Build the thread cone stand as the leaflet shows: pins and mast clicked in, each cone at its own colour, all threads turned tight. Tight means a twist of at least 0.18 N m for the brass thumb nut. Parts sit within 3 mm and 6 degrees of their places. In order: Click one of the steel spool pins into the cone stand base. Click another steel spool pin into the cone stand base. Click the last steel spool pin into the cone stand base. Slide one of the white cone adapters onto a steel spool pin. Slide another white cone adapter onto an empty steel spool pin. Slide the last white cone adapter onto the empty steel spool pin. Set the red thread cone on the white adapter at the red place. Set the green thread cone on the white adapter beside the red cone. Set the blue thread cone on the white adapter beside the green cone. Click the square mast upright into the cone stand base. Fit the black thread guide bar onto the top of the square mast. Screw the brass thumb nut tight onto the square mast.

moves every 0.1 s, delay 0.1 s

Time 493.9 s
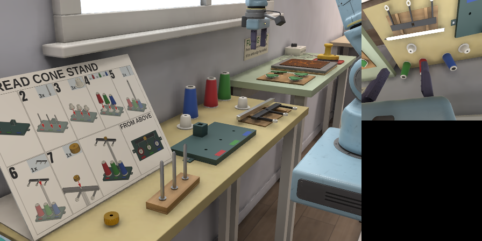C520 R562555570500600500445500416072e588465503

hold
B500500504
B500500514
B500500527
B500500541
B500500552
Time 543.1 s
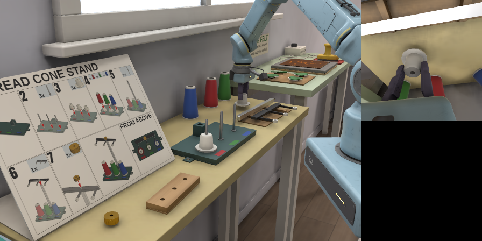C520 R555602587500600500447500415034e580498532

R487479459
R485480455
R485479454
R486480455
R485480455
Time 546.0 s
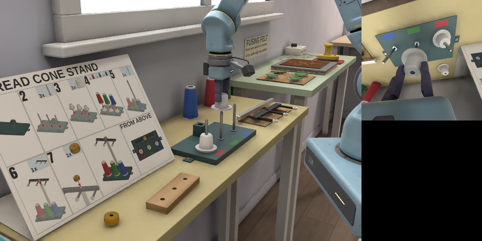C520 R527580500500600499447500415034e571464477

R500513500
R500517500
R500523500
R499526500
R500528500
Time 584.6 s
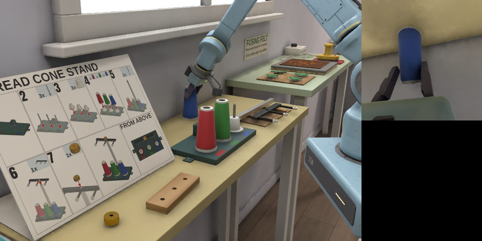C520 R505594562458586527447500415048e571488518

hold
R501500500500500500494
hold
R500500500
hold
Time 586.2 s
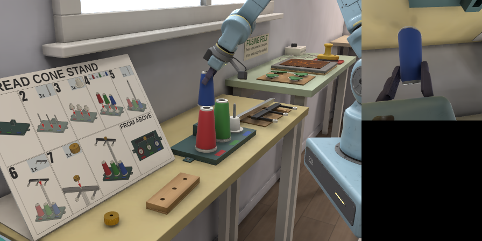C520 R520577542453586517467500406041e593473511

R527480465500487499500
R526481465500488500500
R525481465500489500500e538490482
R524482467499489500500e534490480
R518490475499491500500e524494487
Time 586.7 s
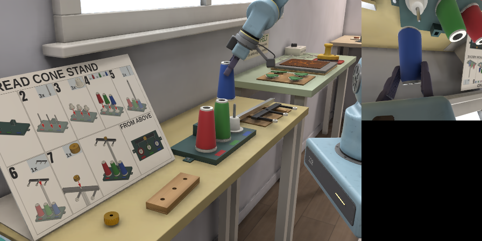C520 R535565523451587507488501401041e615465502

R511500485499494500500
R505504493
R503502497
hold
hold
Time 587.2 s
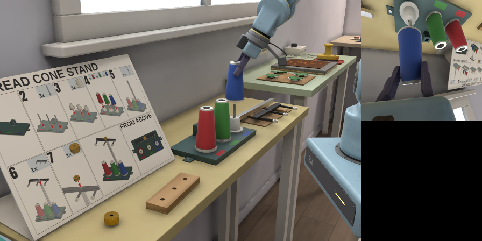C520 R539565517450587502496500400041e622464499

R500500500
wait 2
R500504499501500501500
R501510498
R501518499500500501500
R501524500
R500527501
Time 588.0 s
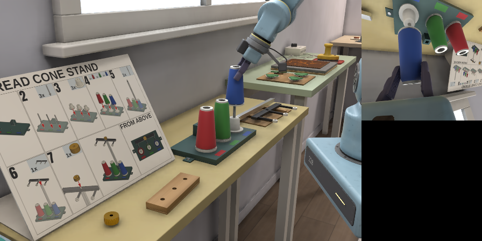C520 R540568516449586503495501400041e619465501

R500528500
R500526500
R500522500
R501517500
R501511500
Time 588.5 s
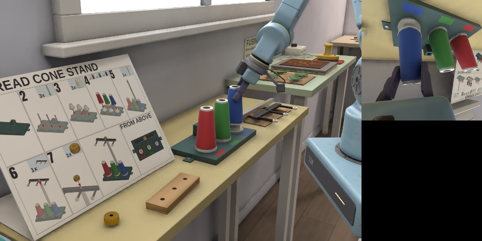C520 R539584516449586502496500400041e606469508

R500507500
R500505500
hold
hold
hold
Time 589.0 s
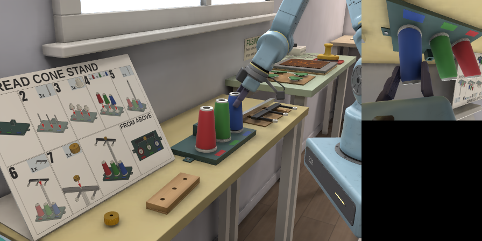C520 R540588516449586502495500400041e603471511

R499500500500500500518
hold
hold
hold
hold
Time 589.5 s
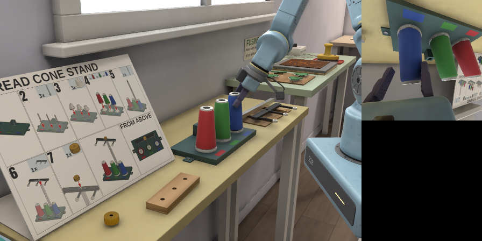C520 R540588516449586502495500400059e602471511

hold
R503496499
R506490498
R510483497
R513480499500499500494
R515484508500495499500
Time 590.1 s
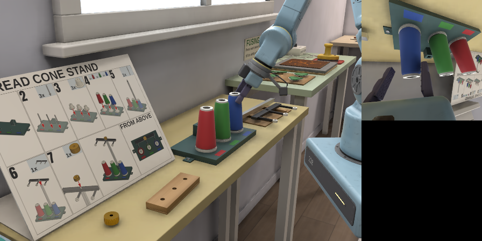C520 R542584516449586503495500400059e608468507

R516488518501492499500
R516490526501490499493
R518493534501486498500e549527524
R520496544501483497493
R521500547501482497500
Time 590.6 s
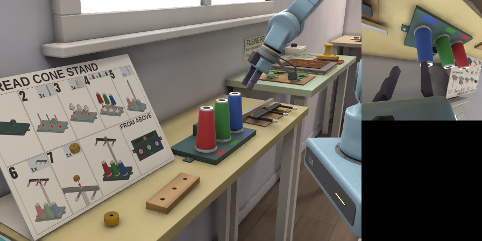C520 R551577527452587496512502401046e632475513

R521503545501482497494
R520507545501481497500
R520511545502481496497
R520515544502482496500
R520518544502482497497
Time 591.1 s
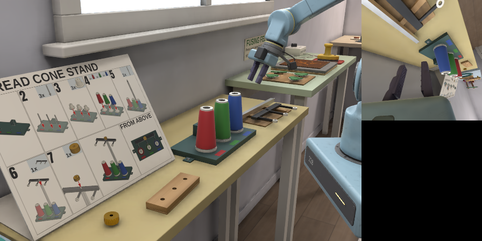C520 R562579552461590483545503411031e647495528

R520520543501482497500
R520522544502481497496
R519522543502481497500
R518522539502483497500e486528519
R510521524502489498500e490521513
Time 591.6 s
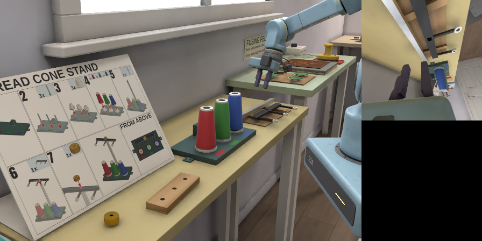C520 R574591576473593474573502432024e643511539

R503519509501494499500e494514508
R500512502e497508504
R499506500e499504502
hold
R500500500
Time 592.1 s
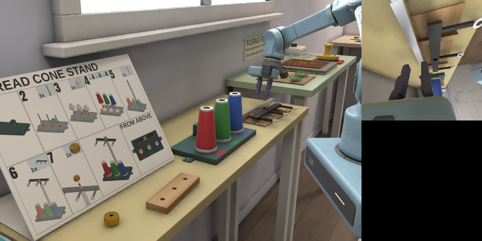C520 R576599583479594472581501441024e640519544

hold
R500500500
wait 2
R500501500
R500507498
R499514495
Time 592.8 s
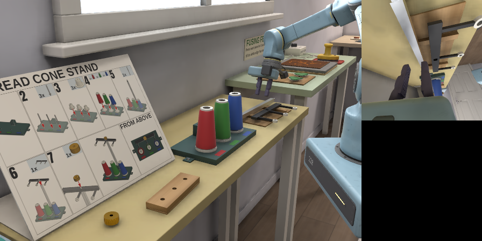C520 R576599583478594473581501441024e640519544

R497519494
R496521495500500499496
R495519496
R495515497500500500500
R497508498
